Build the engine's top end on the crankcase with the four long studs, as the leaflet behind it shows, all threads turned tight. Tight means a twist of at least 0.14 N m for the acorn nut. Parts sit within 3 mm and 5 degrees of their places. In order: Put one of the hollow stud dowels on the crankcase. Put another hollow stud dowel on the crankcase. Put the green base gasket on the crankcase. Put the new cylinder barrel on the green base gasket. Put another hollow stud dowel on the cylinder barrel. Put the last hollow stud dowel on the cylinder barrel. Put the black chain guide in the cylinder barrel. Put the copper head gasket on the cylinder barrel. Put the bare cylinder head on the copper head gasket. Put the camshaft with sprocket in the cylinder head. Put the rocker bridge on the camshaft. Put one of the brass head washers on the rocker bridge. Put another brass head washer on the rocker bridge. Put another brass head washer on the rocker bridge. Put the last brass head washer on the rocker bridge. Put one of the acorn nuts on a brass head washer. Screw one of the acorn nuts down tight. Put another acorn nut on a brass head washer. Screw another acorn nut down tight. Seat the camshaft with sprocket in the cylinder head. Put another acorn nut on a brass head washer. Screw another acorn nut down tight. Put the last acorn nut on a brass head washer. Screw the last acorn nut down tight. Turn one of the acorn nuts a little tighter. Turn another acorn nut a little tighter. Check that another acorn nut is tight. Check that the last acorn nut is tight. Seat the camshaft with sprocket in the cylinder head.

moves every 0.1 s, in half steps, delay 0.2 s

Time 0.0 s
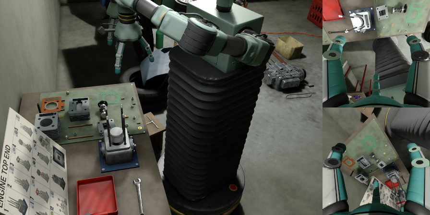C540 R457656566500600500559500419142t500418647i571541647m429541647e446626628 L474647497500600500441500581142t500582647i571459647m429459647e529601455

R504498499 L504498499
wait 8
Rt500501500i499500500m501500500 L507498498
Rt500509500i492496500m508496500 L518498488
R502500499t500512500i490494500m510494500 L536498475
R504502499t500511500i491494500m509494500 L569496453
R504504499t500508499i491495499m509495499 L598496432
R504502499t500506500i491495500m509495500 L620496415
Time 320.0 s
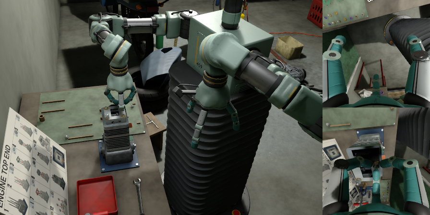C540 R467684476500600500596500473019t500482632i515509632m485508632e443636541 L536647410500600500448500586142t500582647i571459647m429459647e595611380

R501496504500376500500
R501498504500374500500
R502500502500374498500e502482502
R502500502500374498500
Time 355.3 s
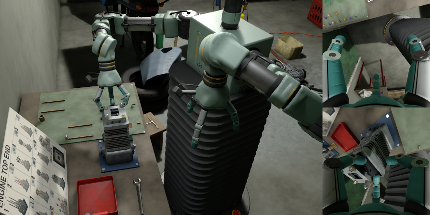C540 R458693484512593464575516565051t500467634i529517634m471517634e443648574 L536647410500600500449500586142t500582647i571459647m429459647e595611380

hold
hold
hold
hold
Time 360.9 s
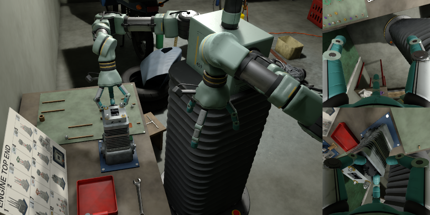C540 R458693484511593464575516564051t500467634i529517634m471517634e443648574 L536647410500600500449500586142t500582647i571459647m429459647e595611380

hold
hold
hold
hold
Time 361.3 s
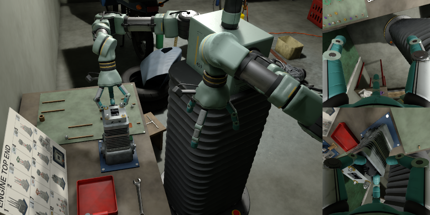C540 R458693484511593464575516564051t500467634i529517634m471517634e443648574 L536647410500600500449500586142t500582647i571459647m429459647e595611380

hold
hold
hold
hold
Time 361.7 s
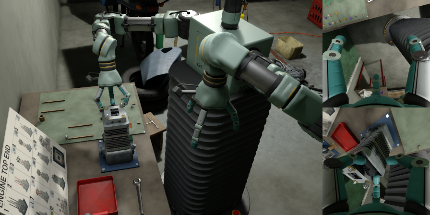C540 R458693484511593464575516564051t500467634i529517634m471517634e443648574 L536647410500600500449500586142t500582647i571459647m429459647e595611380

hold
hold
hold
hold
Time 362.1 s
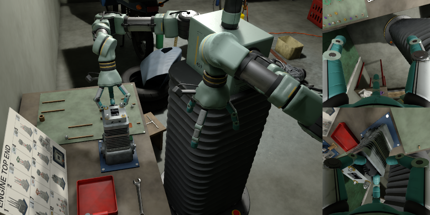C540 R458693484511593464575516564051t500467634i529517634m471517634e443648574 L536647410500600500449500586142t500582647i571459647m429459647e595611380

hold
hold
hold
hold
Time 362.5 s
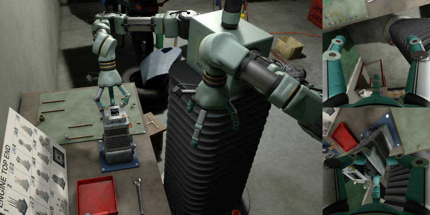C540 R458693484511593464575516564051t500467634i529517634m471517634e443648574 L536647410500600500449500586142t500582647i571459647m429459647e595611380

hold
hold
hold
hold
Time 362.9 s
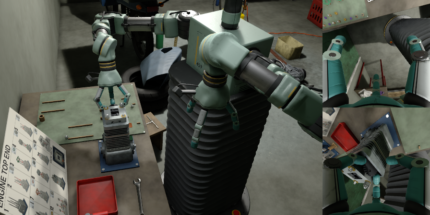C540 R458693484511593464575516564051t500467634i529517634m471517634e443648574 L536647410500600500449500586142t500582647i571459647m429459647e595611380

hold
hold
hold
hold
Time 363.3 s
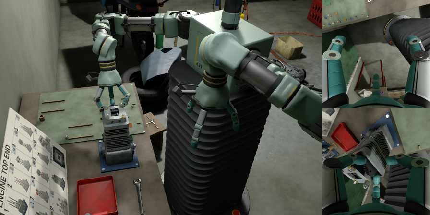C540 R458693484511593464575516564051t500467634i529517634m471517634e443648574 L536647410500600500449500586142t500582647i571459647m429459647e595611380

hold
hold
hold
hold
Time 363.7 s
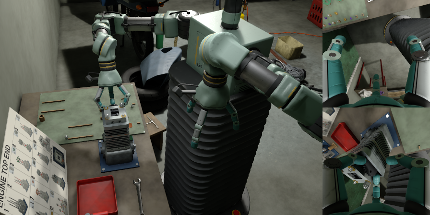C540 R458693484511593464575516564051t500467634i529517634m471517634e443648574 L536647410500600500449500586142t500582647i571459647m429459647e595611380

hold
hold
hold
hold
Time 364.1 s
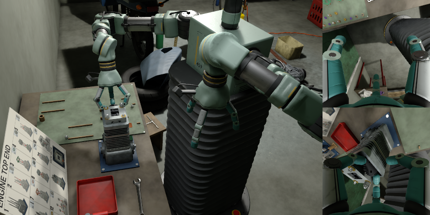C540 R458693484511593464575516564051t500467634i529517634m471517634e443648574 L536647410500600500449500586142t500582647i571459647m429459647e595611380

hold
hold
hold
hold
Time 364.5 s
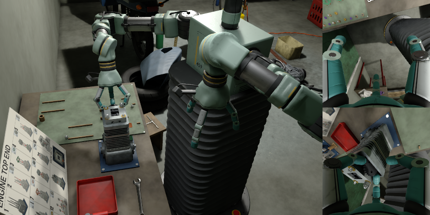C540 R458693484511593464575516564051t500467634i529517634m471517634e443648574 L536647410500600500449500586142t500582647i571459647m429459647e595611380

hold
hold
hold
hold
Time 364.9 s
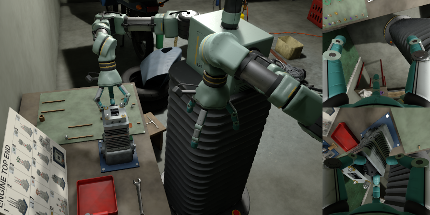C540 R458693484511593464575516564051t500467634i529517634m471517634e443648574 L536647410500600500449500586142t500582647i571459647m429459647e595611380

hold
hold
hold
hold
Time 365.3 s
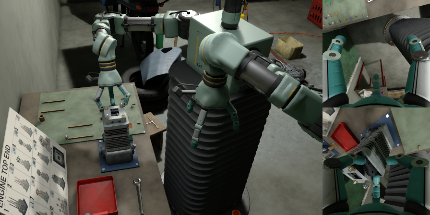C540 R458693484511593464575516564051t500467634i529517634m471517634e443648574 L536647410500600500449500586142t500582647i571459647m429459647e595611380

hold
hold
hold
hold
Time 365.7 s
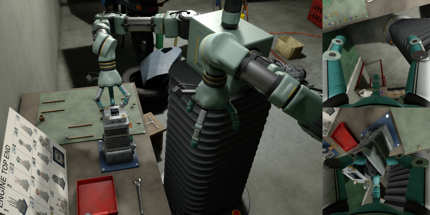C540 R458693484511593464575516564051t500467634i529517634m471517634e443648574 L536647410500600500449500586142t500582647i571459647m429459647e595611380

hold
hold
hold
hold
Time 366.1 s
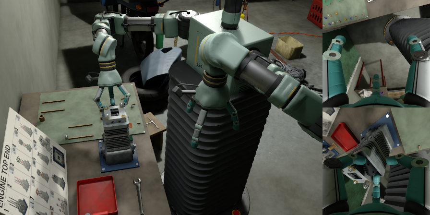C540 R458693484511593464575516564051t500467634i529517634m471517634e443648574 L536647410500600500449500586142t500582647i571459647m429459647e595611380

hold
hold
hold
hold
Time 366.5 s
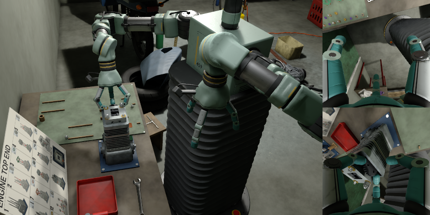C540 R458693484511593464575516564051t500467634i529517634m471517634e443648574 L536647410500600500449500586142t500582647i571459647m429459647e595611380

hold
hold
hold
hold
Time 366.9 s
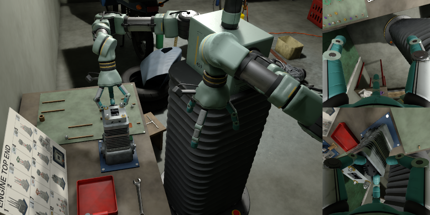C540 R458693484511593464575516564051t500467634i529517634m471517634e443648574 L536647410500600500449500586142t500582647i571459647m429459647e595611380

hold
hold
hold
hold
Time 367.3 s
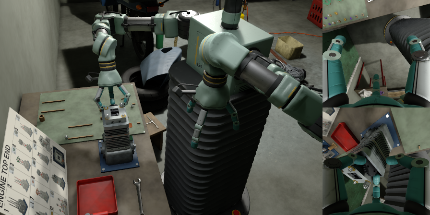C540 R458693484511593464575516564051t500467634i529517634m471517634e443648574 L536647410500600500449500586142t500582647i571459647m429459647e595611380

hold
hold
hold
hold
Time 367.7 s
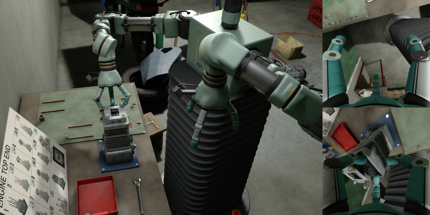C540 R458693484511593464575516564051t500467634i529517634m471517634e443648574 L536647410500600500449500586142t500582647i571459647m429459647e595611380

hold
hold
hold
hold
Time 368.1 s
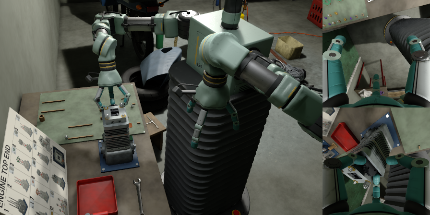C540 R458693484511593464575516564051t500467634i529517634m471517634e443648574 L536647410500600500449500586142t500582647i571459647m429459647e595611380

hold
hold
hold
hold
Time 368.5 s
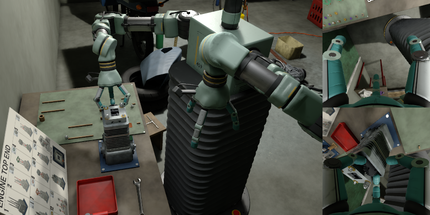C540 R458693484511593464575516564051t500467634i529517634m471517634e443648574 L536647410500600500449500586142t500582647i571459647m429459647e595611380

hold
hold
hold
hold
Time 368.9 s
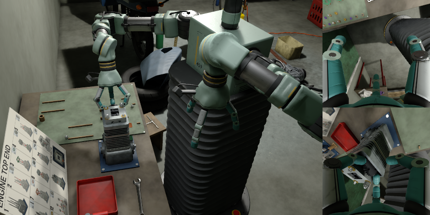C540 R458693484511593464575516564051t500467634i529517634m471517634e443648574 L536647410500600500449500586142t500582647i571459647m429459647e595611380

hold
hold
hold
hold
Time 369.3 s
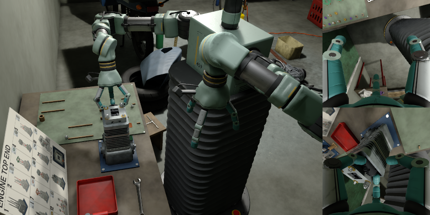C540 R458693484511593464575516564051t500467634i529517634m471517634e443648574 L536647410500600500449500586142t500582647i571459647m429459647e595611380

hold
hold
hold
hold
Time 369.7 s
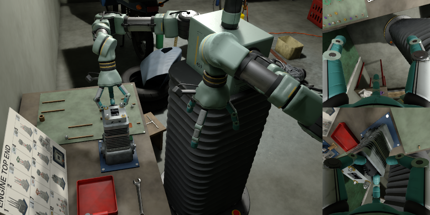C540 R458693484511593464575516564051t500467634i529517634m471517634e443648574 L536647410500600500449500586142t500582647i571459647m429459647e595611380

hold
hold
hold
hold
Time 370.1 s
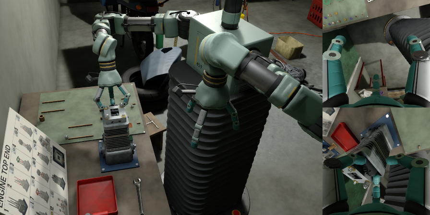C540 R458693484511593464575516564051t500467634i529517634m471517634e443648574 L536647410500600500449500586142t500582647i571459647m429459647e595611380

hold
hold
hold
hold
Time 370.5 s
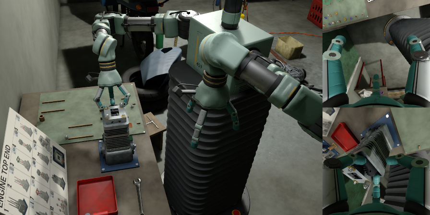C540 R458693484511593464575516564051t500467634i529517634m471517634e443648574 L536647410500600500449500586142t500582647i571459647m429459647e595611380

hold
hold
hold
hold
